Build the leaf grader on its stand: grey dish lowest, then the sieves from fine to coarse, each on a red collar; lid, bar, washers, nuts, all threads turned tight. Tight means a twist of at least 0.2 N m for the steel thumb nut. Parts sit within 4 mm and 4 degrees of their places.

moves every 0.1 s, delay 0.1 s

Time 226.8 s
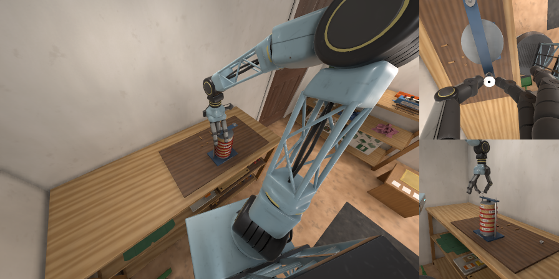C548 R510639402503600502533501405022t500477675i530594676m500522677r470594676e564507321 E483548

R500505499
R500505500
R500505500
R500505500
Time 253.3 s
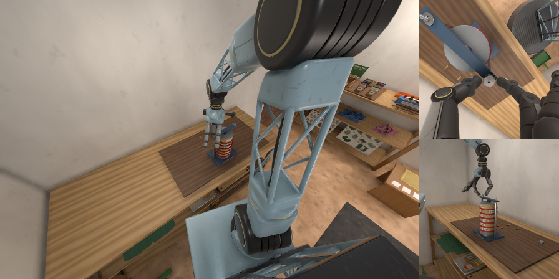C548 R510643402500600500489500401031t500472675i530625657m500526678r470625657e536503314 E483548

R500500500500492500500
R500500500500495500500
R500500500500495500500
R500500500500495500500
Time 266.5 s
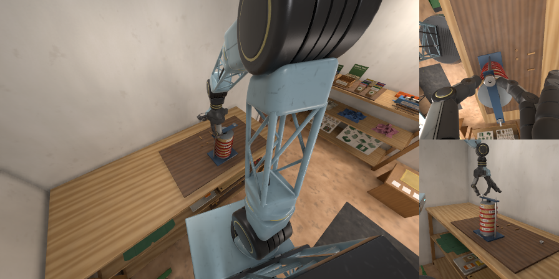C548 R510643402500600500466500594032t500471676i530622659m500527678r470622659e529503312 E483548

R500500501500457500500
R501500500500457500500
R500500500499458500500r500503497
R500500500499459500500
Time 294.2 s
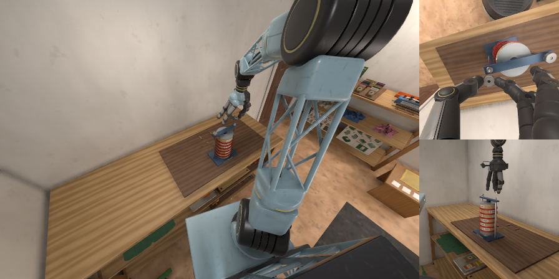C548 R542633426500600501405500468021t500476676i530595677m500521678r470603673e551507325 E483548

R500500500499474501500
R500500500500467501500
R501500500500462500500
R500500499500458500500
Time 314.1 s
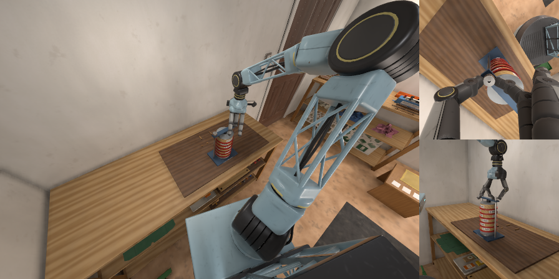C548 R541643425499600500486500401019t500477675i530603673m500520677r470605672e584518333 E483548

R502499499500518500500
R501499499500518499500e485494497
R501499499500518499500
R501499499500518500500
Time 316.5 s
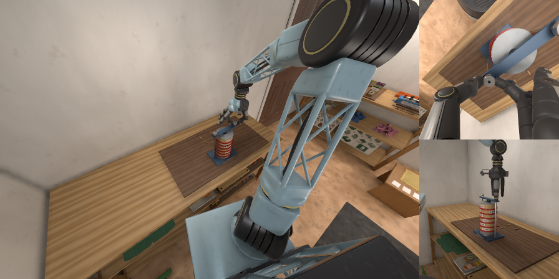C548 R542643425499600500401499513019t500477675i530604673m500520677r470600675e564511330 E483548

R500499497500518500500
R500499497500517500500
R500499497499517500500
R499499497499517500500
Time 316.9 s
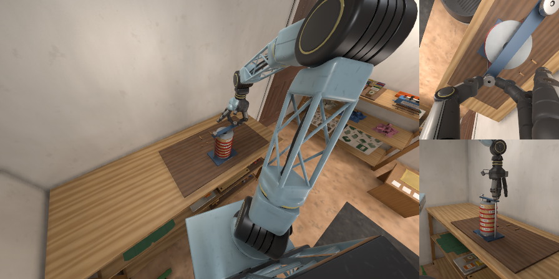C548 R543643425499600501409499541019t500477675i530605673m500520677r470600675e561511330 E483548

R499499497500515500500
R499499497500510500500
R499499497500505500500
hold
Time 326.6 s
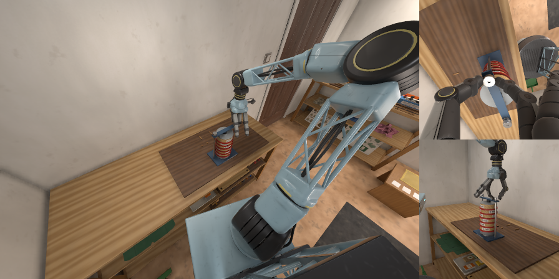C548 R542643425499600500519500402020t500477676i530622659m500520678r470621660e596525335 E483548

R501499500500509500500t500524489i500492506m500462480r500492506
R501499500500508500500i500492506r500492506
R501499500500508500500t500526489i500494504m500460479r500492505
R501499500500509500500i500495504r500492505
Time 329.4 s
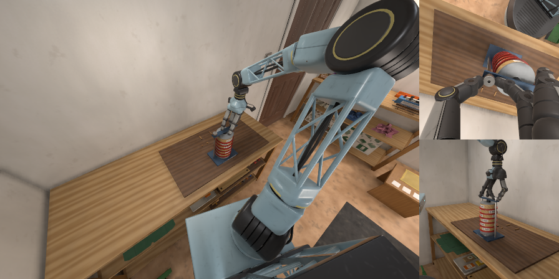C548 R542643425500600500438500421019t500477675i530606672m500520678r470594677e581517332 E483548

hold
hold
hold
R502498499500492500500t500523490m500464482
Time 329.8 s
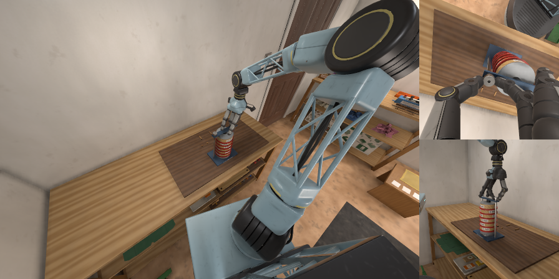C548 R542643425500600500438500422019t500478675i530606672m500520678r470594677e581517332 E483548

R502498498500483500500t500511496i500501499m500482493
R502498498500474500500t500499500i500501500m500499500
R502497499500466500500m500501500
R502498499500458500500i500501499
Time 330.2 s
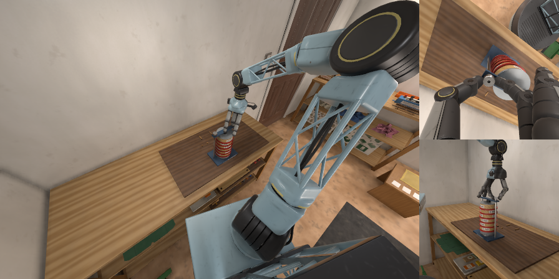C548 R542643425499600500464500407023t500476676i530605672m500521679r470594677e584518332 E483548

R501500500500454500500t500500499m500500499
R499501500500458500500t500499499m500501499
R499501500500466500500t500496499m500503499e522514504
R500501499500480500500t500496500m500503500
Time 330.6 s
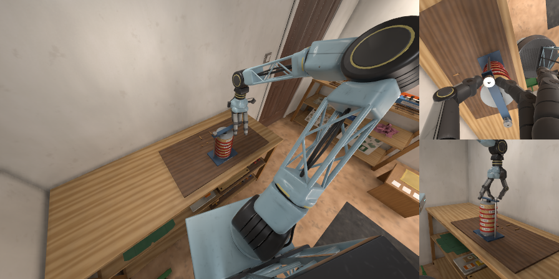C548 R542643425500600500520500402025t500475675i530606672m500523678r470594677e593523334 E483548

Rt500497500i500502499r500502499
R499500500t500499500i500510493r500516491
Ri500513490m500501500r500520488
Rt500500501i500516487m500499500r500527482
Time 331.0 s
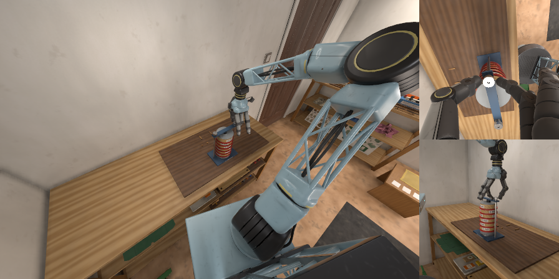C548 R542643425500600500537500407031t500471675i530611668m500526678r470602673e597526335 E483548

R499500500500503500500t500503501m500495500
R498500500500506500500t500507500m500492500
R498499500500507500500t500510500m500495500
R499499500500507500500t500505500m500501500
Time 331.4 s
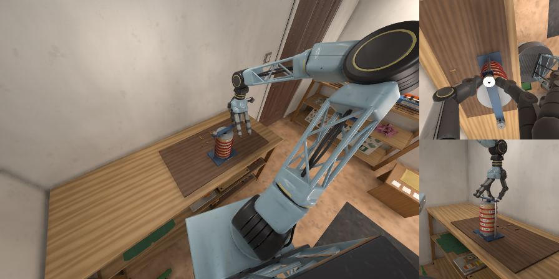C548 R542643425500600500531500405024t500475676i530624658m500522678r470624658e596525335 E483548

R500500500500507500500t500503499m500492498
R500500500500507500500t500512494i500495504m500476490r500497503
R500500500500508500500t500522490i500493506m500462481r500493506
R500500500500509500500t500526488i500492506m500459478r500491508
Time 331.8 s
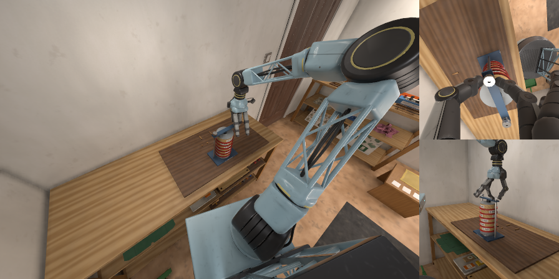C548 R542643425500600500521500402021t500477676i530622659m500521678r470623658e594524335 E483548

R500499501501509500500i500492506r500492506
R501499501501508500500i500492506r500492506
R501499500500508500500i500492505r500493505
R500499500500509500500i500492505
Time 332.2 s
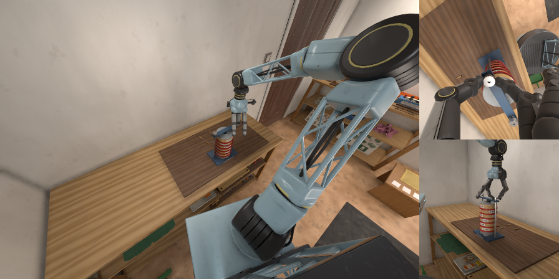C548 R542643425500600500510500400020t500478675i530614665m500520678r470611668e592522334 E483548

R500499500500509500500i500492505
R500499500500508500500i500492505r500501499
R501499500500508500500i500492504
R501499500500508500500i500491504
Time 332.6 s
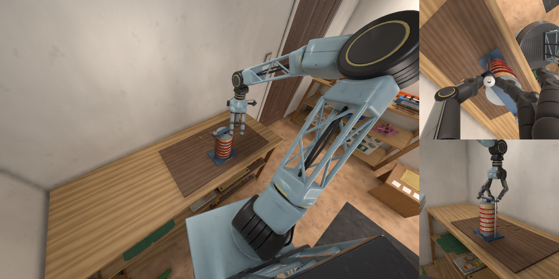C548 R542643425500600500495500400020t500478675i530603672m500520678r470605672e590521334 E483548

R500499500500509500500
R500499500500509500500
R501499500501508500500
R501499500501508500500
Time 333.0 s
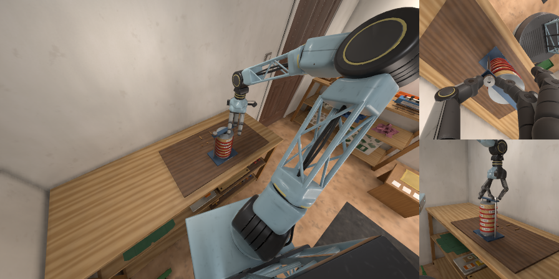C548 R542643425499600500482500402019t500478675i530596675m500520678r470603673e588520333 E483548

R500499500500509500500
R500499500500509500500
R501499500500508500500
R501499500500508500500
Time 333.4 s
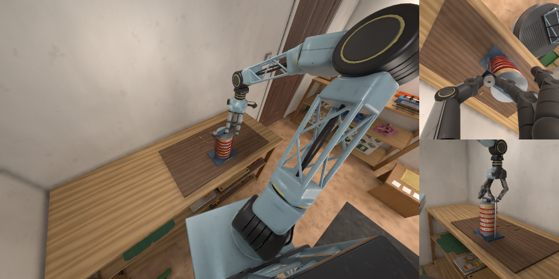C548 R542643425499600500469500405019t500478675i530596675m500520678r470603673e586519333 E483548

R500499500500509500500
R500499500500509499500
R501499500500508499500
R501499500500508500500
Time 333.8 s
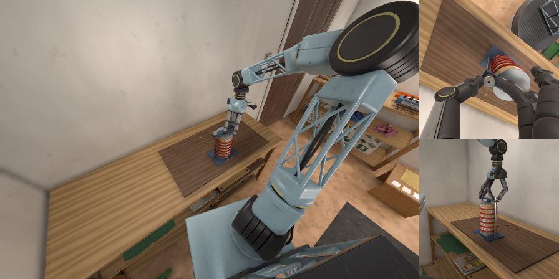C548 R542643425500600500457500410019t500478675i530596675m500520678r470603673e584518333 E483548

R501499500500508500500
R501499500500509500500
R501499500501509500500
R501499500501508500500
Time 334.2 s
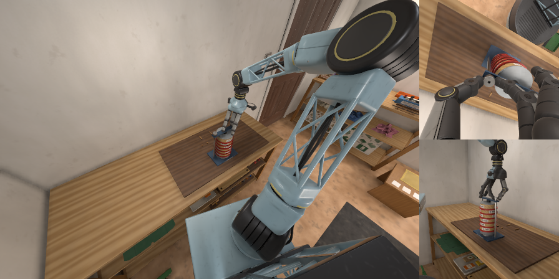C548 R542643425499600500446500416019t500478675i530596675m500520678r470603674e582517332 E483548

R501499500500507500500
R501499500500506500500
hold
hold
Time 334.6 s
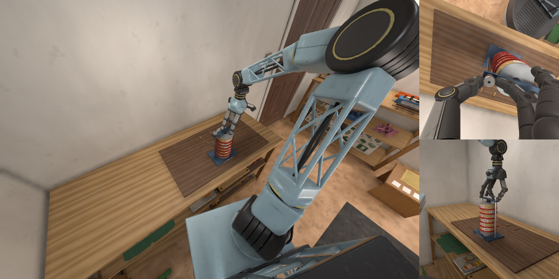C548 R542643425499600500438500421019t500478675i530596675m500520678r470603674e581517332 E483548

R501498500500492500500t500520491i500499501m500467484r500504497
R501498499500483500500t500508497m500486495r500502499
R501498499500474499500t500499500i500501500m500500501r500501500
R501497499500466499500i500500499m500501500e519508502
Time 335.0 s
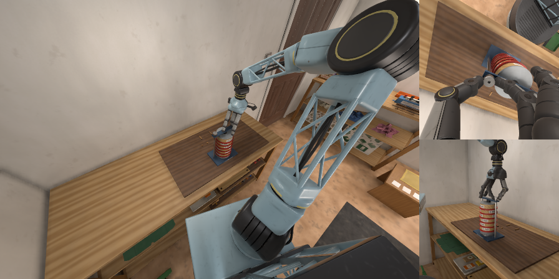C548 R542643425499600500452500412021t500477675i530595676m500521678r470602674e582517332 E483548

R501498500500458500500
R501500500500454501500t500500499m500500499r500499500
R499501499500458500500t500498499i500504498m500502499r500502499
R499501499500466500500t500496500m500503499r500501500
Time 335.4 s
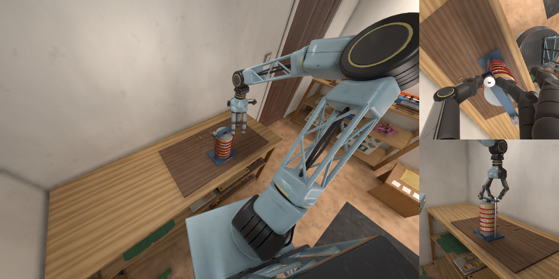C548 R542642425499600500505500400025t500475675i530595675m500523678r470603674e592522334 E483548

R500501500500480500500t500496500
Rt500498500m500502500r500501499
Ri500513493r500511493
Ri500515492r500515489
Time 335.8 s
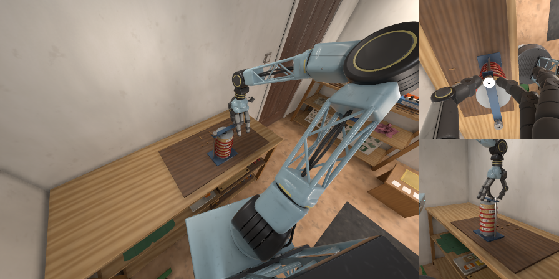C548 R542643425500600500537500407031t500472675i530599673m500526677r470604673e597525335 E483548

Rt500500501i500524484m500500501r500519485
R499500499500502500500t500503501i500517488m500497501
R498499499500505500500t500507501m500493501
R499499500500507500500t500510500m500494500
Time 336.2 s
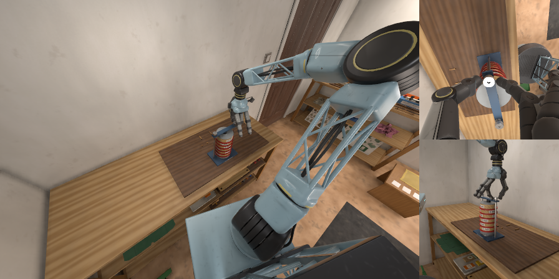C548 R542643425500600500535500406029t500473676i530623659m500525678r470623658e597525335 E483548

R500500500500508500500t500502500m500494500
R500500500500508500500t500504498m500492497r500500501
R500500499500507500500t500514494i500494505m500476490r500495504
R500500500500508500500t500524489i500493506m500464481r500493506
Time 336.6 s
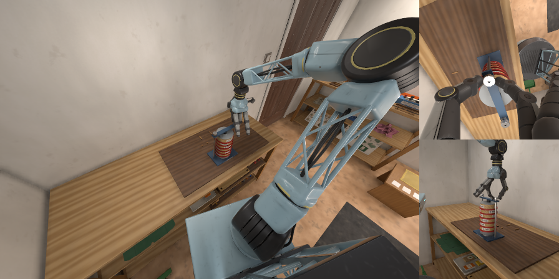C548 R542643425500600500524500403022t500476676i530625657m500521679r470625656e594524334 E483548

R500500500500509500500t500528487i500493506m500460478r500490509
R500499500501509500500i500492506r500493505
R500499500500508500500i500492506r500495504
R500499500500508500500i500492506r500494504
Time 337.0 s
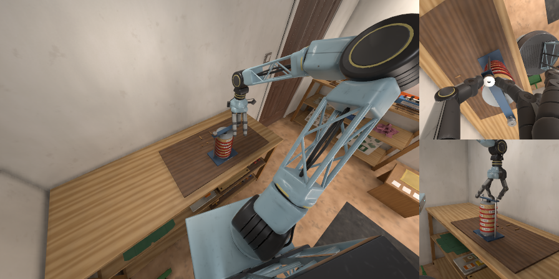C548 R542643425500600500512500401019t500477675i530617663m500520678r470614666e592522334 E483548

R500499500500508500500i500492505r500493505
R500499500500509500500i500492505r500495503
R501499500500509500500i500492505
R501499500501508500500i500492504r500500499
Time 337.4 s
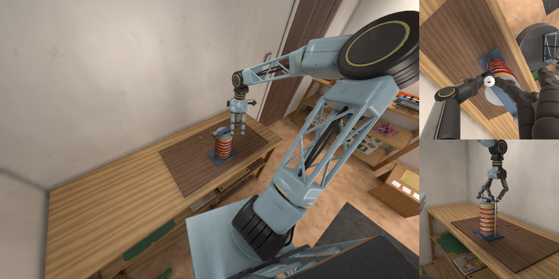C548 R542643425500600500498500400019t500477675i530606671m500520678r470606672e590522334 E483548

R500499500501508500500
R500499500500509500500
R501499500500509500500i500495502
R501499500500508500500
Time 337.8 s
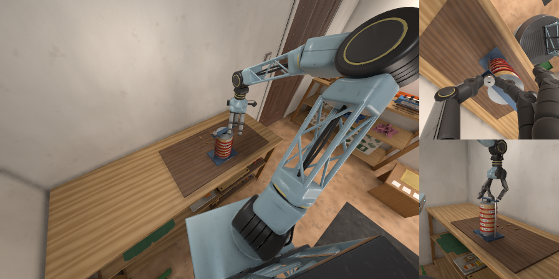C548 R542643425499600500485500401019t500477675i530599674m500520678r470601674e588520333 E483548

R500499500500508500500
R500499500500509500500
R501499499500509500500
R501499499500508500500
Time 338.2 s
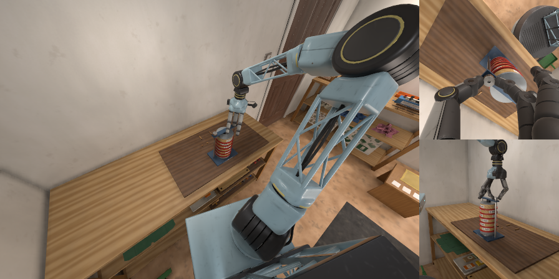C548 R542643425499600500472500404019t500477675i530595676m500520678r470601674e586519333 E483548

R501499500500508500500
R501499499500508500500
R501499499501509499500
R501499499500509499500
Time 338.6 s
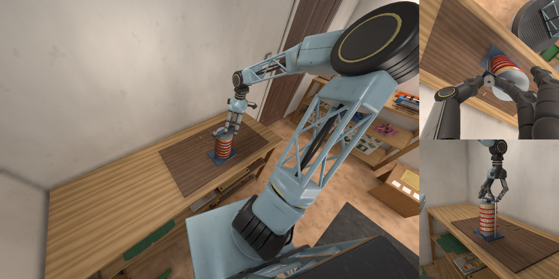C548 R542643425499600500461499408019t500477675i530595676m500520678r470601674e585518332 E483548

R501499499500508500500
R501499500500508500500
R501499499500509500500
R501499499500509500500
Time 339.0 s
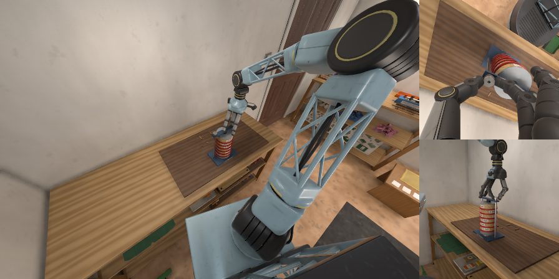C548 R542643425500600500449500414019t500477675i530595676m500520678r470601674e582517332 E483548

R501499499500508500500
R501499499500507500500
R501499499500505500500
R501499499500503499500
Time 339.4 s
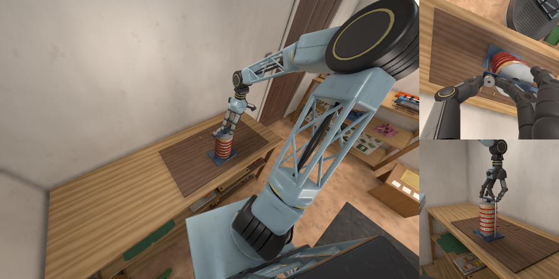C548 R542643425499600500439499421019t500477675i530595676m500520678r470601674e581517332 E483548

hold
hold
R501498499501492500500t500521491m500467484r500506497e507502499
R501498499501483500500t500508497m500487495r500502499
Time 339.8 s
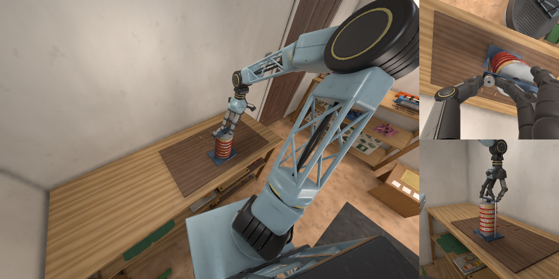C548 R542643425500600500439500421019t500477675i530595676m500520678r470601674e580516332 E483548

R501498499500474500500t500499500m500500501r500499500
R501498499500466500500m500501500
R501498499500458500500r500498501
R501499499500454500500t500500499m500500499r500497502
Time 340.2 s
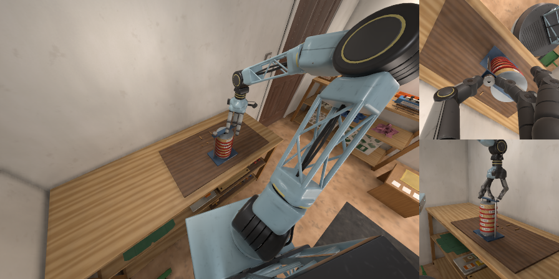C548 R542642425500600500478500402024t500475676i530595676m500522679r470601674e586519332 E483548

R499501500500458500500t500498499i500505497m500503499r500501500
R499502500500466500500t500497500m500505500r500502499
R500501500500480500500t500496500i500505498m500504500r500505497
R500500500500493500500t500498500i500505498m500502500r500506496
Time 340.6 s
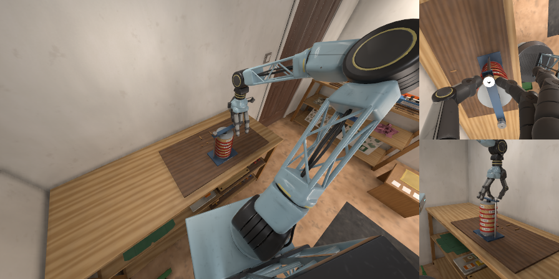C548 R542643425500600500535500406029t500473675i530599674m500525678r470602674e595524334 E483548

Ri500512493r500512492
Ri500516490r500517488
Ri500521485m500499500r500519485
R499500500500503500500t500504500m500496500
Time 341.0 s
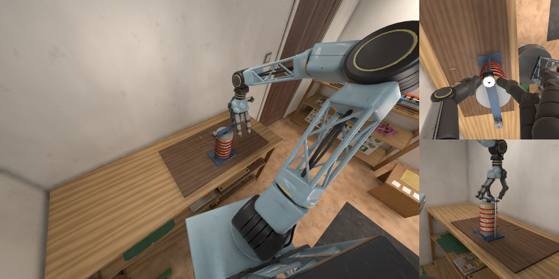C548 R542643425500600500537500407032t500471675i530613666m500526678r470614666e596525335 E483548

R499500500500506500500t500507500m500492500
R499500500500507500500t500510500m500490500
R500500500500507500500t500503499i500500501m500493498r500504497
R500500500500507500500t500511495i500494505m500479490r500501499
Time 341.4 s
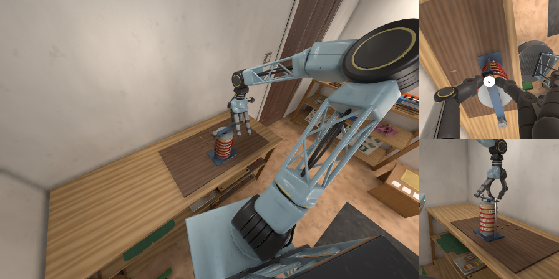C548 R542643425500600500530500405023t500476676i530624657m500522679r470620661e595524334 E483548

R500500500500507500500t500521490i500493506m500465481r500496503
R500500500500508500500t500524489i500490508m500463480r500492506
R500499500500509500500t500525489i500494505m500462480r500492506
R500499500500509500500t500523490i500496503m500465482r500492506
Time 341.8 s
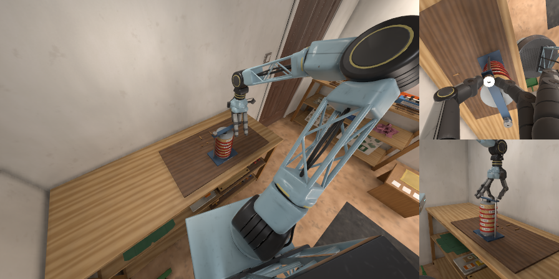C548 R542643425500600500518500402020t500477675i530613667m500520677r470616664e593523334 E483548

R500499500500509500500t500518493i500496502m500472488r500492505
R500499500500509500500t500512496i500495503m500480493r500492505
R500499500500508500500t500510497m500483494r500492505
R500499500500508500500i500494503r500492505
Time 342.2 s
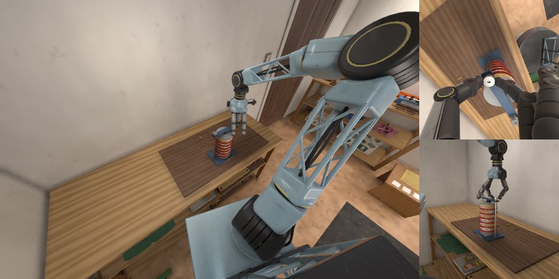C548 R542643425500600500504500400021t500477675i530607671m500520677r470607670e591522334 E483548

R500499500500508500500r500492505
R500499500501509500500
R500499500501509500500i500496502r500497501
R500499500500508500500i500495502
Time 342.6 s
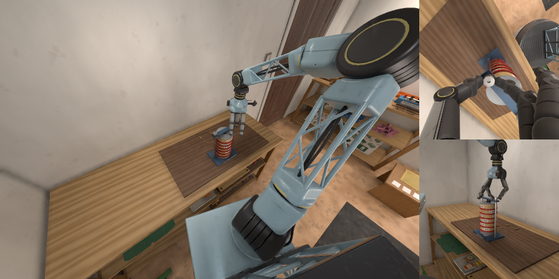C548 R542643425500600500491500400021t500476675i530601674m500520677r470599675e589520333 E483548

R500500500500508500500
R500499500500509500500t500511496i500496502r500498501
R500499500500509500500i500497501r500497501
R501500500500508500500
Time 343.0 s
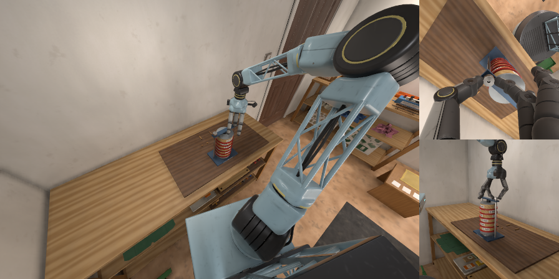C548 R542643425500600500479500402021t500476675i530596676m500520677r470597675e587519333 E483548

R501499500500508500500
R500499500500508500500
R500499500500509500500
R501499500500509500500e499499499
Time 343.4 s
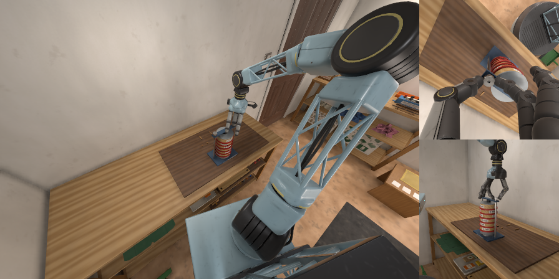C548 R542643425500600500467500406021t500476675i530594676m500520678r470595676e585518332 E483548

R501500500500508500500
R501499500500508500500
R500499500500509500500t500514495i500501500m500478491
R500500500500509500500t500517494m500474489
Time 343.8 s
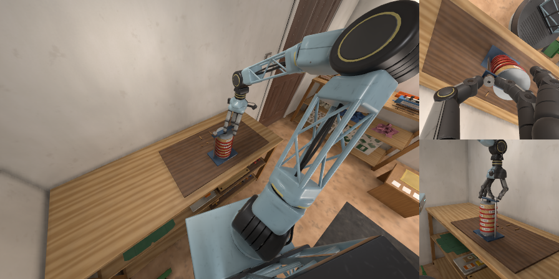C548 R542643425499600500456500410021t500476675i530594676m500520678r470595676e584518332 E483548

R501499500500508500500t500516494i500499500m500475489r500499500
R501499500500508500500t500511496i500498501m500483493r500498501
R501499500500508500500t500512496i500499500m500480493r500499500
R501499500500507500500t500515494m500476490
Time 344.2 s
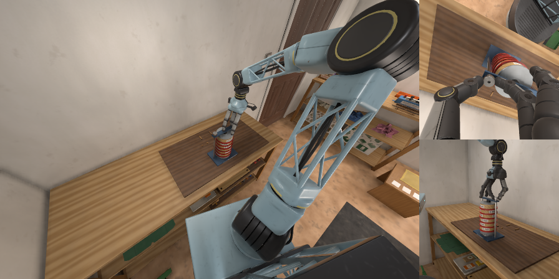C548 R542643425499600500444500417021t500477675i530593677m500521678r470594677e582517332 E483548

R500499500500506500500t500517493i500501500m500472487r500501500
Rt500520492m500468485
Rm500469485
Rt500514495i500497501m500477491r500497501
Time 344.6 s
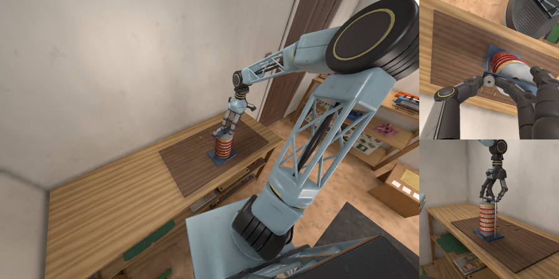C548 R542643425499600500438499421020t500477675i530594677m500520678r470594677e581517332 E483548

Rt500510496m500482493
Ri500499500r500499500
hold
R501499499500497500500t500506498m500490497
R501499499500490500500t500501500i500499500m500499500r500499500
R501499500501480500500t500499500m500501500r500499500
